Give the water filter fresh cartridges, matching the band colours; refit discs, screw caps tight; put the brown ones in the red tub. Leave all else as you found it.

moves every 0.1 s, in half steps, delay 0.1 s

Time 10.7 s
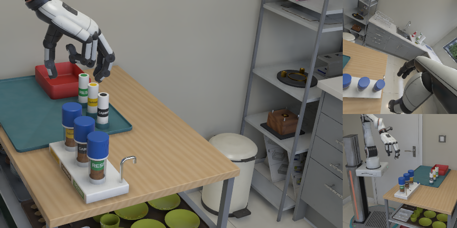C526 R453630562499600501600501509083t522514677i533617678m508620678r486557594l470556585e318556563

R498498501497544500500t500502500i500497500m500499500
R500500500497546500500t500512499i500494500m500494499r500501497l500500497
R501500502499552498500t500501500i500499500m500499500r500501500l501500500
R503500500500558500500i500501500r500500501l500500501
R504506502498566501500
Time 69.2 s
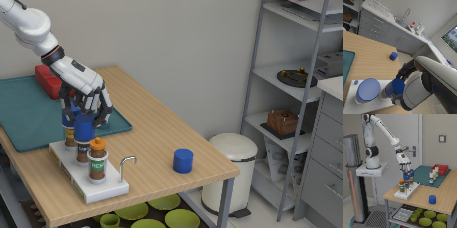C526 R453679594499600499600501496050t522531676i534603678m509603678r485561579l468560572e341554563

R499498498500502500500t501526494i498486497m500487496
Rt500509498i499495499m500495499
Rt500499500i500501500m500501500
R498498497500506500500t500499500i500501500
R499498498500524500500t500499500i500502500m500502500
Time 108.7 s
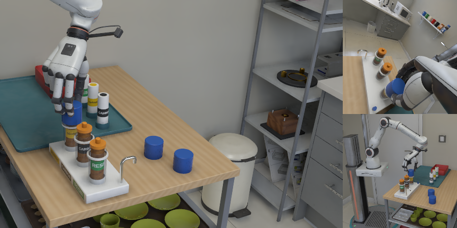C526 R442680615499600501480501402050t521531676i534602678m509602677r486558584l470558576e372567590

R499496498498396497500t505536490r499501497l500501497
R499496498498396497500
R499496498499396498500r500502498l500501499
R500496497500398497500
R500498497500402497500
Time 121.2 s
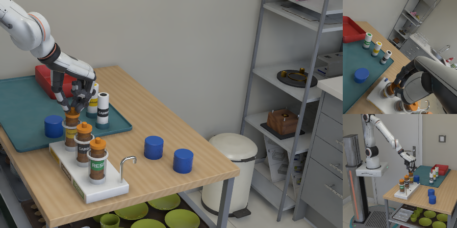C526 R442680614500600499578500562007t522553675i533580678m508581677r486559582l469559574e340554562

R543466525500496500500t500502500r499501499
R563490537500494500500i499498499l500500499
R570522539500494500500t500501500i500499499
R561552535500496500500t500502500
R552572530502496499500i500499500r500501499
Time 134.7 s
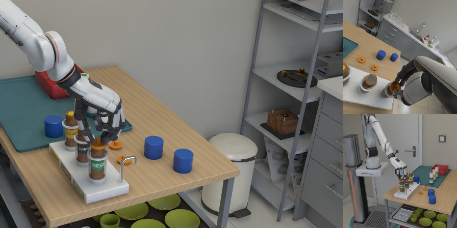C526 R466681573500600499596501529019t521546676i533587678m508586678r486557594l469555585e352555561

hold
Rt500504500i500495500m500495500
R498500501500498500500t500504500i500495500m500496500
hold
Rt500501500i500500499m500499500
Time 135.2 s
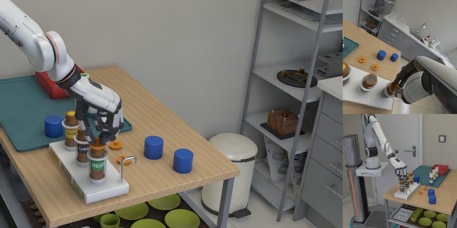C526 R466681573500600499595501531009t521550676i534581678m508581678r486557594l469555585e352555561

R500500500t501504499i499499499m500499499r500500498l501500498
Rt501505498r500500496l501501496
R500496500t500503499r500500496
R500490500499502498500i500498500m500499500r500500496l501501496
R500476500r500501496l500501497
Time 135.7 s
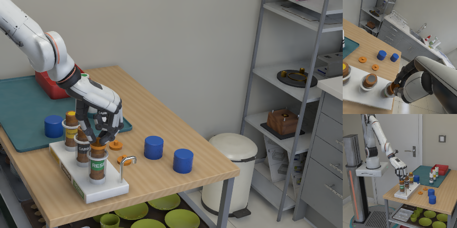C526 R466681573499600499595501531006t522553676i533581678m508579677r486557590l470556581e352555561

R502464503500502500500l500501497
R529464520500504500500t501502499i500498499r500501498
R557476539500504500500t501503499i499497499m500499499r500501498
R573504550500504500500t501504499r500501497l500500498
R577530551500504500500t501505499m500498499l500501497
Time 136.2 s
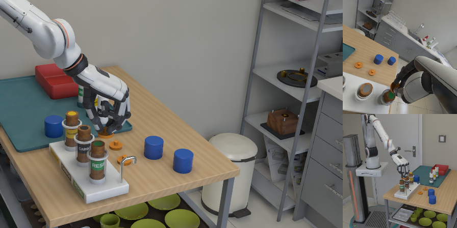C526 R472674577500600499596500528005t521553676i534580678m508578677r486558586l469558578e353556562

R574548551502504499500t501506499i500497499r500501497
R569556548502504499500i499496499r499501497l501501497
R560568544500504497500t501506498
R553580537502504496500t501506498i499495498m500498499r499502498l500501498
R541588529501504494500i499494498r500502498
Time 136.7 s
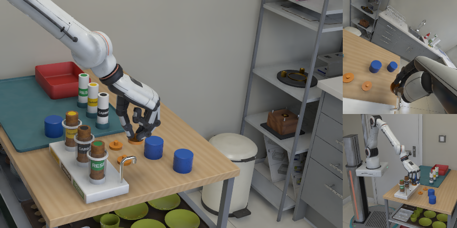C526 R492687590498600499597502524004t522554676i533580678m508577677r486559581l469559574e377564567

R530594522499504496500
R518588516502504496500
R509580508502504496500
R502558503
R497538502
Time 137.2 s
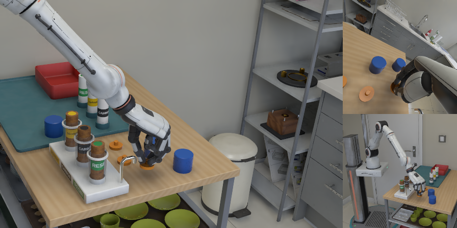C526 R500712595499600499598501521003t521554676i534580678m508577677r486561580l469560572e394576571

R497516500
R497504500t501505499i499496499m500499501
Rt501504499m500500501
Rr500500501l501499501
hold
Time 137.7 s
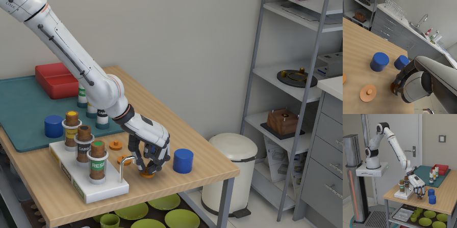C526 R500717596500600499598500521004t521554676i534580678m509577678r486561580l469560572e397578572

Rt501504499
R497496500r500499501l501500501
Rt501503499l501500502
Rr500499502
Rl501499501
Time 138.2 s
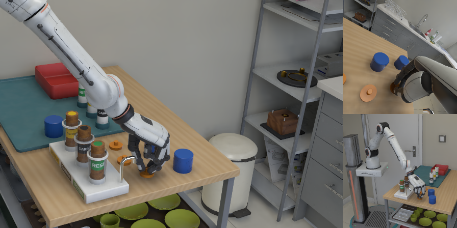C526 R500717596500600499598500521004t521553676i534580678m508577678r486560582l469559574e397578572

hold
hold
Rt501502500i500498500
R497498500500498500500t500501500i500500501l500501500
Rt500499500i500501500m500501500
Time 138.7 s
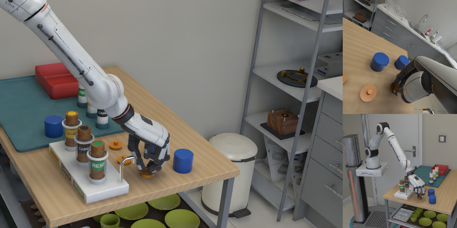C526 R500717596500600499598500521004t521553676i534580678m508577678r486559583l470558575e397578572

Rt500498500i500502499m500502500
Rt500497500i500502499m500503500
R497496500502498499500t500497500i500503500m500504500
R497484500t500492500i500508500m500511500r500499503l500499502
R498472497500502500500t500487500i500513500m500516500r500497505l500500504
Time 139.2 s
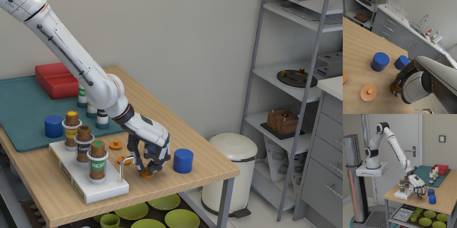C526 R500717596500600499598500522010t521550676i534583678m508580678r486559583l469559575e396578572

R496456495500502500500t500483500i500517500m500519500r500496505l501498507
R493432495t500487500i500513500m500514500r500498505l501498505
R485410491500498500500l501498504
R475400484500496500500r500500503
R463402476498494501500r500501502l500500502
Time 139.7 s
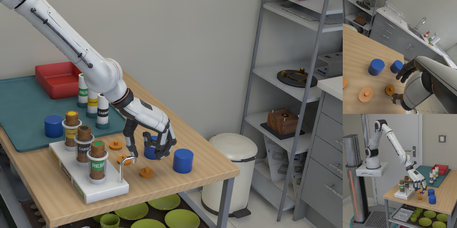C526 R499702595501600500598500522049t521531676i534602678m509602677r486556590l470556582e388571570

R450414466500494503500r500501502
R436428459500496503500r500501502l500500501
R425442450500496503500
R416462446500494503500
R414484443500494503500
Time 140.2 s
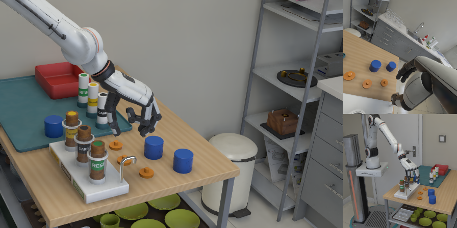C526 R484680585501600499597499526051t521530676i534602678m509603677r486557593l470556584e366559564

R422500450500494503500
R438508460
R460510476
R483508488
hold
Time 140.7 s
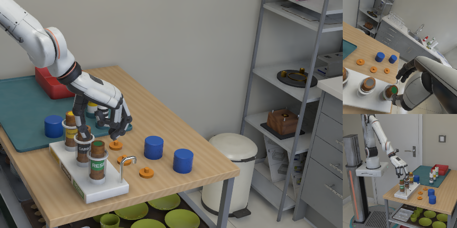C526 R466679574501600500596499529051t521530676i534602678m509603677r486557594l470556584e350555561

R499502498
hold
hold
hold
R500500500
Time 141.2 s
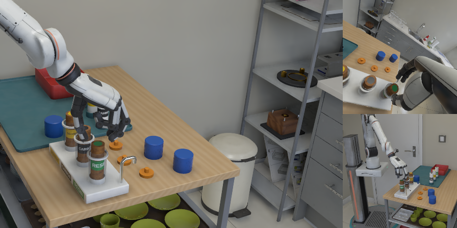C526 R466679573500600499596500529051t521530676i534602678m509603677r486557594l470556584e351555561

hold
R499500498
hold
hold
R498516501
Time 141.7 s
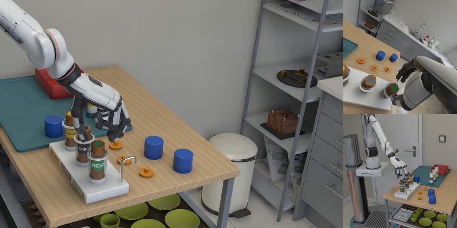C526 R466679573500600499596500529051t521530676i534602678m509603677r486557594l470556584e351555561

R498532501
R498536501
R499528498
R497516500
hold
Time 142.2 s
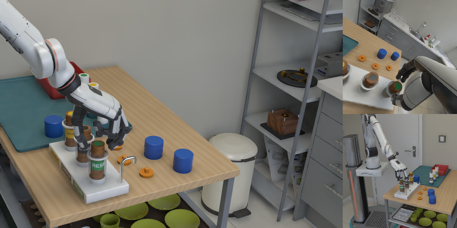C526 R466686573500600499596501529051t521530676i534602678m509603677r486557594l470556584e356556561

hold
hold
hold
R500498500500498500500t500505500i500494500m500495500
Rt500511500i500489500m500490500
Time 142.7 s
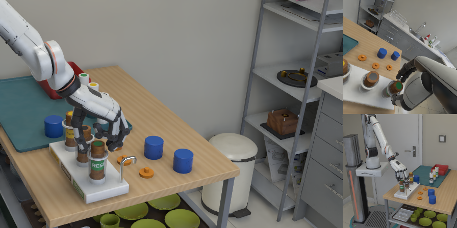C526 R466687573500600499596500529051t521530676i534602678m509603677r486557594l470556584e356556561

Rt500511500i500488500m500489500
R497500500500498500500t500510500i500493500m500489500
Rt500498500i500499500m500496500
R497496500t501502499i499497499m500499499
R497478500t501506498i499495498m500497498r500501497l501500497
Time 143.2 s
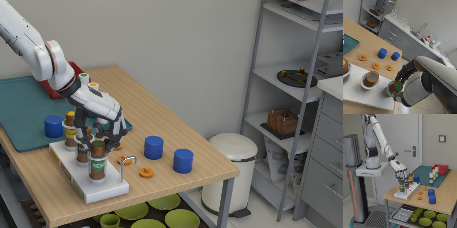C526 R466687573500600499595500531031t521540677i534592679m509592679r486557594l470556584e356556561

R498452501500498500500t501512497i499493498m500495497r500500496l501501496
R497422500500494500500t501510498i499495499m500497499r500500496
R497402500501490502500t501510498i499494499m500497499r500500496l501501496
R499392498500490500500r500500496
R497394505498490501500t501511498i499492498m500495499r500500496l500501497
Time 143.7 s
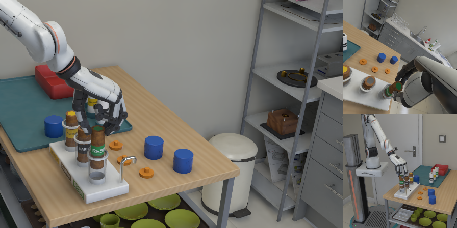C526 R466671573501600500594500535029t521541676i534591678m509591677r486557589l470557580e347555561

R486412534500490503500r499501496l500501497
R475436566500488503500
R467464587501488502500m500495498r500501496l500501497
R463480598501488502500
R461492602501488502500t501512497r500501497l500501497
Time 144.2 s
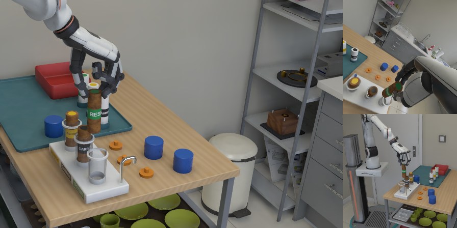C526 R461651585500600499590500544029t521541677i534591678m509591678r486558583l470558575e335554561

R463496604503488500500
R461500602503486500500r499502499
R463498601503484500500
R461500602503484500500
R461504602503484500500r500502499
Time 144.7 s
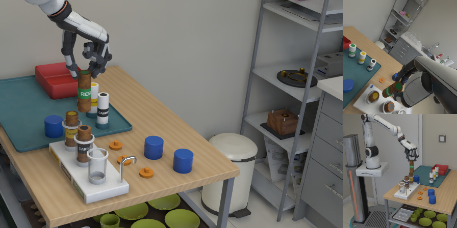C526 R451650614500600498583501555029t521541676i534590678m509591677r486559580l469559573e332554560

R463508601503484500500
R464512603503486500500
R463518601503488500500
R463518601503488500500
R462518600504490502500
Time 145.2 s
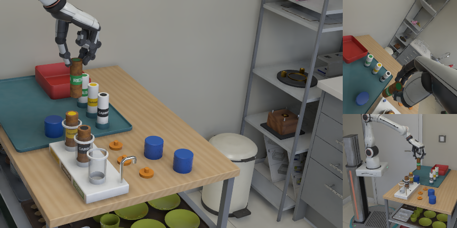C526 R441654641501600498575501566029t521541676i534590678m509591677r486561580l469559572e338554562

R463518601504490502500
R463520601504488499500
R462520600504488499500
R462518600503488500500
R463518598503488500500
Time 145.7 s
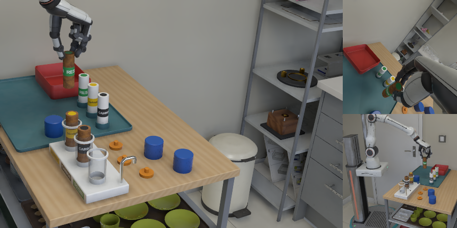C526 R430659669500600498568501573029t521541676i534590678m509591677r486561580l469559572e346555572

R463518601503490500500
R462518600503490500500
R462518600506488501500
R462518600506488501500
R463518598503490500500
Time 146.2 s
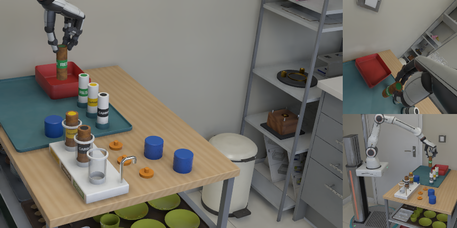C526 R420665697500600498560502580029t521541676i534590678m509591677r486561580l469559572e353560587

R463518598503490500500
R463518598504490499500
R465516597504490499500
R465516597504488499500
R467516593503486500500
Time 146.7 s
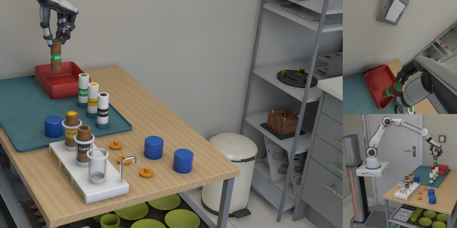C526 R410670724500600498552502586029t521541676i534590678m509591677r486561580l469559572e357569606

R472514574504488502500
R480508552506490501500
R490502526504494499500
hold
hold
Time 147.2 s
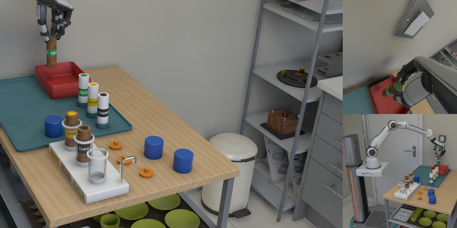C526 R403674742501600498543501590029t521541676i534590678m509591677r486561580l469559572e358578618

hold
R500498497503500500500
hold
R503508498
R508528497
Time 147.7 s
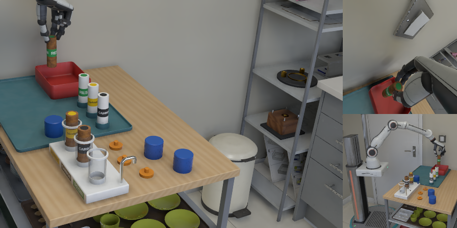C526 R403674742500600500543500590029t521541676i534590678m509591677r486561580l469559572e358578618

R506552495
R505566496
R502562496
R500546497
R500522497
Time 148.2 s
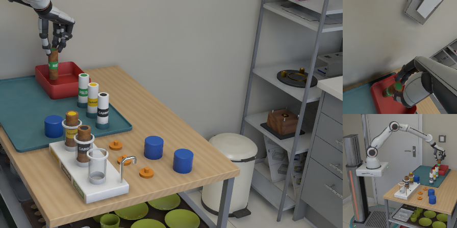C526 R404689742500600499543500590029t521541676i534590678m509591677r486561580l469559572e360582621

R500508497
R500500497500500500500
hold
hold
Rt501506498i500496499m500498499
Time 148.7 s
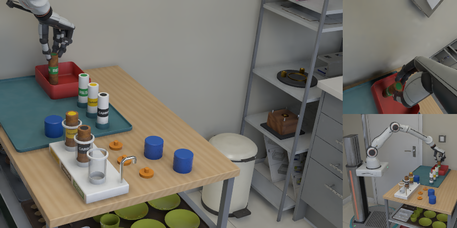C526 R404692742500600500543500590029t521541676i534590678m509591677r486561580l469559572e360583622

R500498497500498500500t500499500i500499500m500499500
Ri500501500m500501500
Rt500499500i500502500m500502500
Rt500499500i500503500m500503500
R499494496t500498500i500503500m500503500
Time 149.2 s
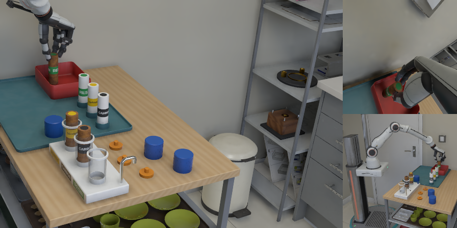C526 R404692742500600499542500591032t521539677i534592678m509592678r486561580l469559572e361583623

R499478496t500492500i499509500m500508500r500497504l501498504
R501458494500502500500t500492500i499510500m500509500r500496505l500498504
R512442483500506500500r500499507l501497508
R527440466500508500500i500503500r500499504l500499505
R545464444500508500500l500500505
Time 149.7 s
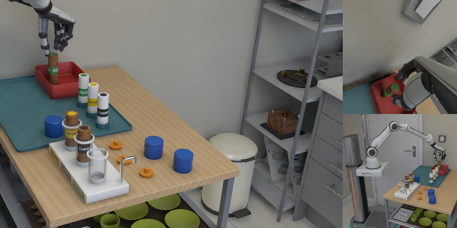C526 R405685741500600500544500590051t521531676i533603678m509602678r486558585l469557577e360580620

R555496428500508500500r500500503l500500502
R563512422498510501500r500500503l501500502
R565512421498510501500r500500503l501500502
R562510420500508500500r500500503l501500502
R562510420499508498500r500500503
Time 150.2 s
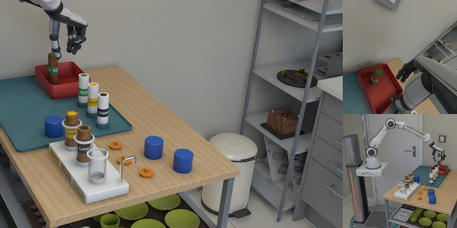C526 R420682723500600500552500586052t521530676i533603678m509603678r486558590l469556583e363573609

R561512423497510500500r500500503l500499501
R556512430498510501500
R545508441
R530504458499504498500
R517502479
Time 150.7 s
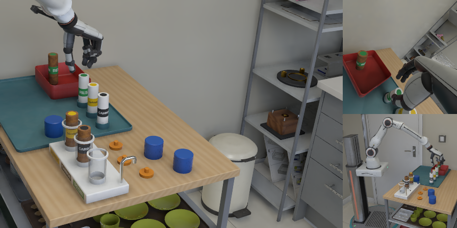C526 R436685704500600500558500582052t521530676i533603678m509603678r486557594l469555584e367569601

hold
hold
hold
R502514493t501502500i500498500l501500500
R505532491t501508499i500495499m500497499r500500498l501500498
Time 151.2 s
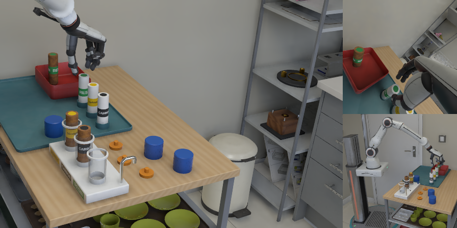C526 R438686701500600500559500581052t521530676i533603678m509603678r486558594l469555584e367569600

R503536495t501503500i500498500m500499500r499500500l501500500
R500528497t501508499i500496499m500496499r500500498l500500498
R499514498t500497501i500501500m500500501r500500501l500500501
Rl500500501
R500496497
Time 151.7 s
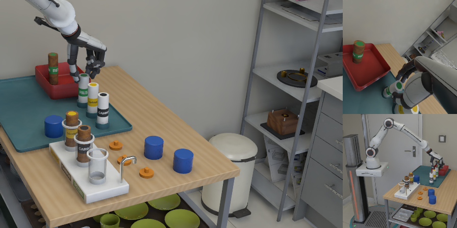C526 R439694700500600499559500581041t522537676i533599678m509600677r486557592l470555583e369572603

hold
Rt500504500i500498500m500497500
Rt500510500i500493500m500492500
R499498498500502500500t500513500i500489500m500488500
Rt500505500i500489500m500489500
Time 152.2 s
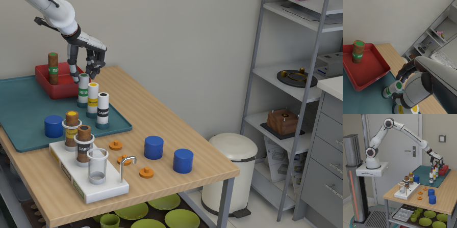C526 R439694700500600499559500581040t522536677i533598678m509598678r486557594l470555584e369572603

Rt500499500i500501500m500499500
Rt500506498i500500499m500500499r500500499
R500496497500502500500t501513496i499500499m500499498r500500496l501501497
R500474497500500500500t501511497i499497499m500497498l501501496
R499448498i499496499m500495498r500500496
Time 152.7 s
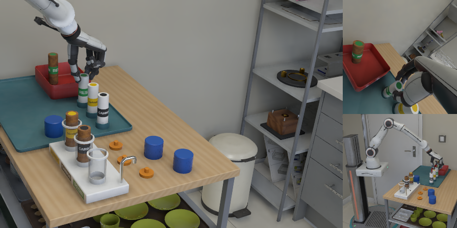C526 R439694700500600499560500580030t522542676i534594678m509593678r486557592l470556584e369571603

R500418490500502500500i499494499m500494498r500500496l501501496
R502400480500506500500t500509498r500500496
R506394469500510500500t500510498i499494499m500494498r500501496l500501497
R509398457498512501500t500511497r499501496l500501497
R513412436498514501500r499501496l500501497
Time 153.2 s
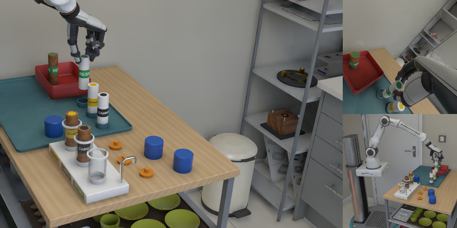C526 R440672697501600500563499578029t522542676i533593678m509592678r486558586l470557578e363565594

R516430418498514501500r499501496l500501497
R518452404498514501500i500494498r500501497l500501497
R521472394498514501500
R522488390498514501500r500502498
R523492387498514501500
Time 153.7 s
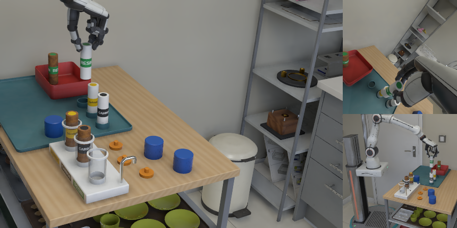C526 R444655675501600501573499569029t522542676i534593678m509592678r486559581l469559573e354557578

R521492389496514501500
R521492389496514501500
R521492389497514500500
R523492387497514500500
R523492387497514502500
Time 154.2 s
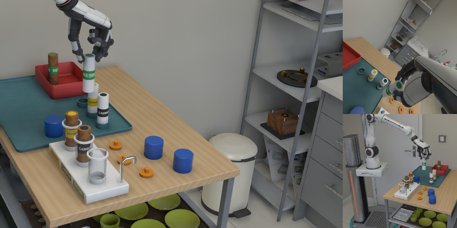C526 R451653645501600501581499558029t522542676i534593678m509592678r486560580l469559573e345555567

R522492390497514502500
R524492392497514500500
R521494389497514500500
R521494389497514500500
R522496390496514501500
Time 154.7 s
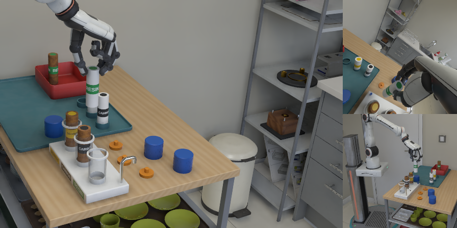C526 R457651615500600501588499547029t521542676i534593678m509592678r486560580l469559573e337554561

R522500390496514501500
R521506391497514500500
R522520393497514500500
R521532401497512500500
R516534424497510500500
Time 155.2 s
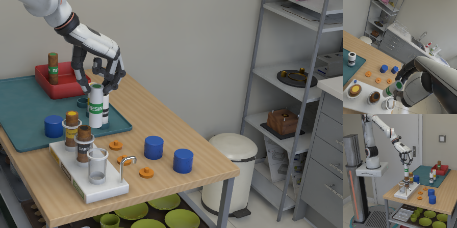C526 R463652586500600501594500535029t521542676i534593678m509592678r486560580l469559573e336554561

R509530444497508500500t502511498m500494498
R505516471
R501506492497502500500
hold
hold
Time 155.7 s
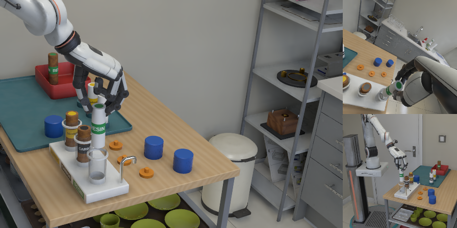C526 R466658573500600500595500530029t522542677i534593678m509592678r486560580l469559573e340554561

R499522498
R499548498
R499564498
R499568498
R500570500
